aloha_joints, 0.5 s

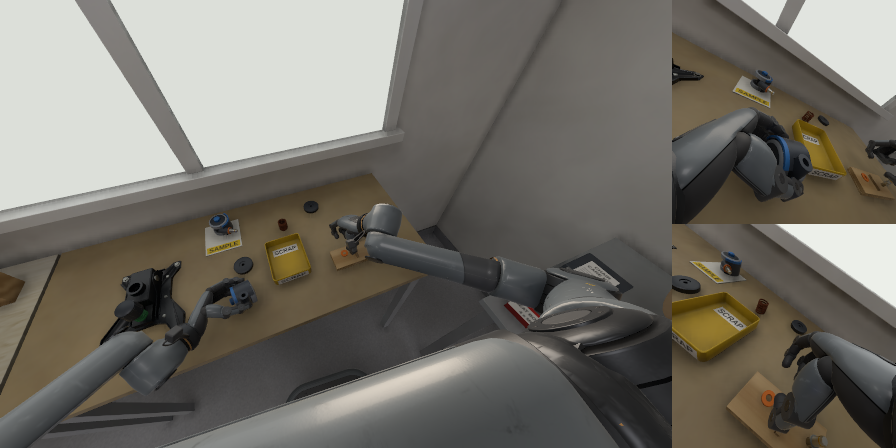R joints 13 55 -45 119 26 -52 48, 504 -150 65, -4 13 -99, 96 28 -1, 23, tips 17 19 108, 26 74 109, 6 44 75, -13 40 67. L joints -11 70 -31 113 -164 -6 -64, 416 166 64, 21 -90 -39, -95 -28 13, 51, tips 17 -9 124, 27 -86 125, 6 -67 124, -15 -73 121. Torso joints 716. Base. Camera 124 -20 664, 60 -17 -78, -27 -96 0
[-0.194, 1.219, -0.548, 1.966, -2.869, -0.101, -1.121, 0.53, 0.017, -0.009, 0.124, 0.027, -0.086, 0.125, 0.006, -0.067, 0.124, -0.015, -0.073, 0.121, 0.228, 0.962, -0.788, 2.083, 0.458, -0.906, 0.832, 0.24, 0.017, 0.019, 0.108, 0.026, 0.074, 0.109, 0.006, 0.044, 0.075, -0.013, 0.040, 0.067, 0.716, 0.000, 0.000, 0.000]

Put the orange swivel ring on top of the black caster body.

[-0.120, 1.147, -0.656, 1.778, -2.770, -0.394, -1.228, 0.38, 0.019, -0.036, 0.120, 0.026, -0.072, 0.124, 0.006, -0.059, 0.122, -0.015, -0.070, 0.120, 0.226, 0.962, -0.787, 2.084, 0.457, -0.906, 0.834, 0.24, 0.017, 0.019, 0.107, 0.027, 0.074, 0.109, 0.006, 0.044, 0.076, -0.013, 0.040, 0.067, 0.716, 0.000, 0.000, -0.001]
